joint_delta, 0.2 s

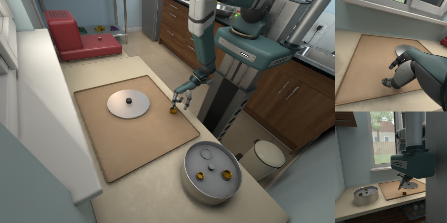R joints -1 72 141 -78 42, 391 41 88, 25 41 -88, 86 -52 0, 22, tips 15 21 124, 16 73 126, 6 43 74. Torso joints 827. Base. Camera 815 434 626, -46 -53 -71, -83 54 14

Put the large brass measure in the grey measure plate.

R562539489459528499t500500500i500500500m500500500 B500500500
